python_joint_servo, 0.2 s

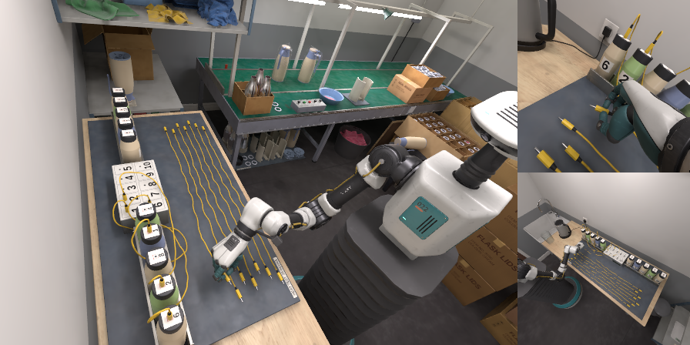R joints 15 12 109 26 -74 2, 538 -227 83, 18 22 -96, 97 13 21, 0, tips 18 37 106, 18 59 108, 7 45 62, -10 43 56, -22 42 50. Torso joints 427. Base. Camera 792 17 870, -54 -50 -68, -80 57 21
arm.servo_j([0.264, 0.213, 1.901, 0.449, -1.296, 0.034])
arm.gripper.move(0.000)
arm.move_thumb(0.018, 0.037, 0.106)
arm.move_index(0.018, 0.059, 0.108)
arm.move_middle(0.007, 0.045, 0.062)
arm.move_ring(-0.010, 0.043, 0.056)
arm.move_little(-0.022, 0.042, 0.050)
torso.move(0.427)
base.move(0.000, 0.000, 0.000)

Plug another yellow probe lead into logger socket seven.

arm.servo_j([0.260, 0.241, 1.939, 0.452, -1.257, -0.185])
arm.move_thumb(0.018, 0.043, 0.103)
arm.move_index(0.019, 0.052, 0.105)
arm.move_ring(-0.011, 0.042, 0.056)
